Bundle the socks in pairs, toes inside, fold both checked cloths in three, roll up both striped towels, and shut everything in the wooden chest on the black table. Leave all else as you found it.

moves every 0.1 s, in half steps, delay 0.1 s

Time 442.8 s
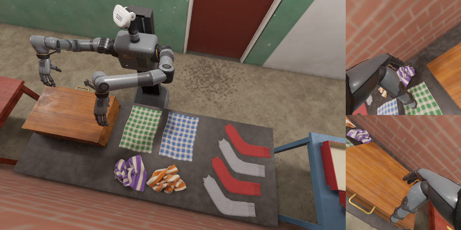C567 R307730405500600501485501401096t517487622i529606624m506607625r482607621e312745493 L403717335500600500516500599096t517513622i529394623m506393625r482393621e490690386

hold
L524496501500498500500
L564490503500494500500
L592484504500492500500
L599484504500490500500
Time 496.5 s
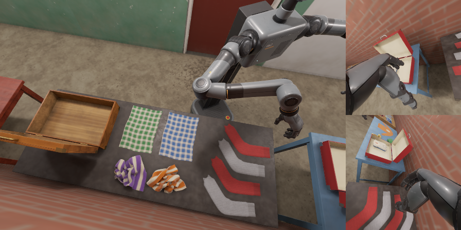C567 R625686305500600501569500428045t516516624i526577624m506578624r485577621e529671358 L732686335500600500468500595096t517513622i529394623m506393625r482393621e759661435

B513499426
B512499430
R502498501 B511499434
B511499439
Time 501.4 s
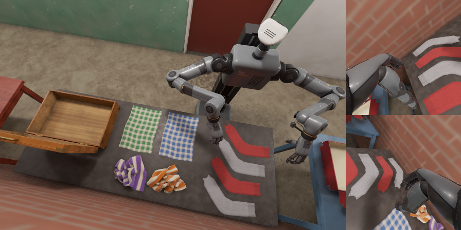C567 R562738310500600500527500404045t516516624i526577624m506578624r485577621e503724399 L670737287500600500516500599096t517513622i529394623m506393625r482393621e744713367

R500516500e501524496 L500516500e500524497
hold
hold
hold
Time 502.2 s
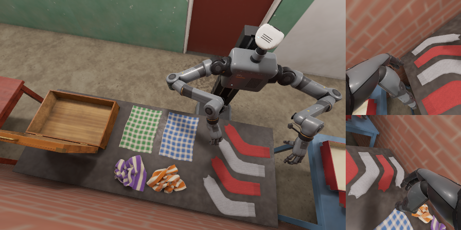C567 R563742310500600500528500404045t516516624i526577624m506577624r485577621e503727398 L670741286500600500516500599096t517512622i529394624m506394625r482394621e743717366

R516540474500496500500t500502500 L483540461t500489501i499511501m500512500r501512500
R516538474500496500500t500505499i500498500m500499500 L483540461t500489501i499512500m500512500r501512500
R516538477t501510499i500495500m500497500 L483540464t500488500i499511500m500512500r501512500
R517536478498496499500t500501500i500499500m500500501 L483538466t500489500i499512500m500512500r501512500
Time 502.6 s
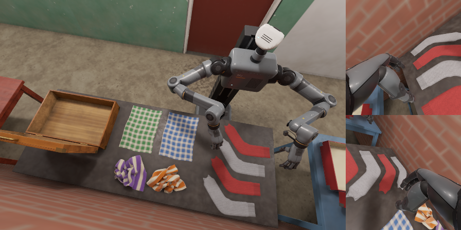C567 R567750304500600501530501405036t517522623i526574624m506575624r485575621e506731394 L666750277500600500516500599074t517499624i528409625m506408625r483408621e738724359

R517536478t500496501i500501501m500500501 L482538465t500489500i499512500m500512500r501512500
R516538477500496500500i500503500 L481538462t500489500i499511500m500512500r501512500
R516538477500496500500 L483538464t500490500i500505500m500505500r500505500
R517538475500496500500 L483538464t500497500i500505500m500505500r500505500
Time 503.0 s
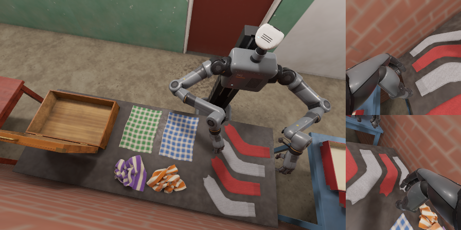C567 R570758299500600501533501406040t517519624i526575625m506575625r485575621e509735391 L662758269500600500516500599047t517486624i526422625m506422625r485422621e733729354

R517538478500496500500 L483538464t500498500m500503500
R516538477497496500500 L483538464t500501500i500501500m500501500
R516538477497496500500 L483538464t500492499i500504499m500502499
R516538477500496500500 L483540464498498499500t500498500i500501500m500501500
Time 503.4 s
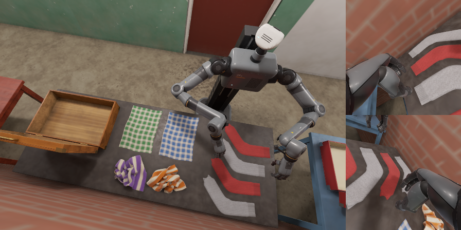C567 R574767294500600500536500407040t517519624i526575624m506575625r485575621e512739387 L659766261500600500516500599043t517484624i526425625m506424624r485424621e726733350

R516536477500496500500 L483538464t500494500i500504500m500502500
R516536477500496500500 L483538464t500501500i500499500m500500501
R517538478498496499500 L483538464i500499500
R517536478498496499500 L483536464
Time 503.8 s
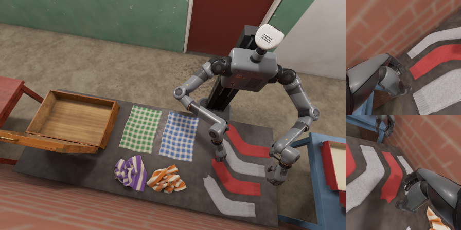C567 R577775289500600500539500408040t517519624i526575624m506575625r485575621e516743383 L655775253500600500516500599038t517481624i526426624m506425625r485424621e719737345

R517538478500496500500 L483538464
R517536475 L483538464
R516538477500496500500 L483538464
R515538478498496499500 L485538465
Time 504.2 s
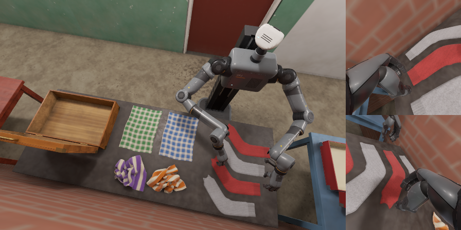C567 R581783284500600501542501409040t517519624i526575624m506575625r485575621e521746380 L651783245500600500516500599040t517481623i526425625m506425625r485424621e710739342

R512542484 L488542470
R509546489 L493548477
R506550492 L496550479
R506550492 L496550479e471506492
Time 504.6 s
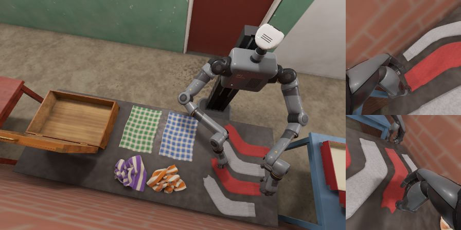C567 R583793281500600500543500410040t517519624i526575624m506575625r485575621e524749379 L650793239500600500516500599040t517481623i526425625m506425625r485424621e703742339

R507550491 L497550478
R506548492 L499546479
R504528495 L497528488
R501510498
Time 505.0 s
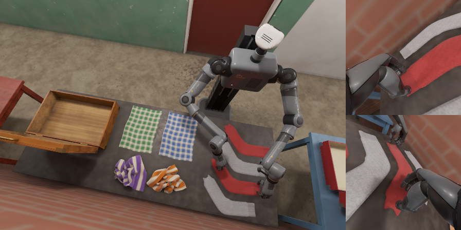C567 R584802280500600500543500410040t517519624i526575624m506575625r485575621e528752378 L649802235500600500516500599040t517481623i526425625m506425625r485424621e696743338

hold
hold
R500506500 L502506501
R500514500 L500514500
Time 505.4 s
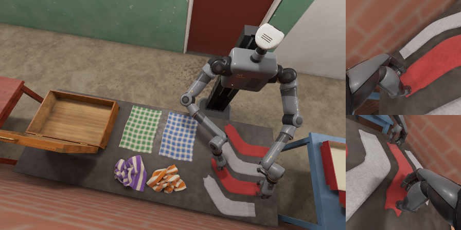C567 R584802280500600500543500410040t517519624i526575624m506575625r485575621e528752378 L649802235500600500515500599040t517481623i526425625m506425625r485424621e696743338

R500516500 L500518500
R500514500 L500516500
R500514500 L500514500
R502514501 L500512500
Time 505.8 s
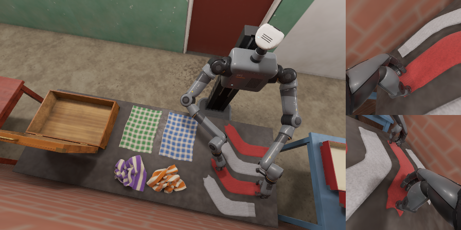C567 R584806280500600500543500410040t517519624i526575624m506575625r485575621e529754379 L649806235500600500515500599040t517481623i526425625m506425625r485424621e695744338

R500508500 L500508500
R500504500 Li500499500
hold
Lm500499500
hold
R500502500
R500506500
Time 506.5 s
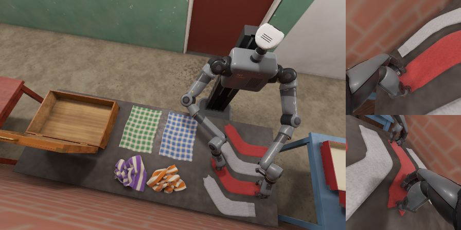C567 R584807280500600500543500410040t517519624i526575624m506575625r485575621e529754379 L649806234500600499516501599040t517482623i526426624m506425624r485424621e695744338

Li500498501
hold
Lt499500500
hold
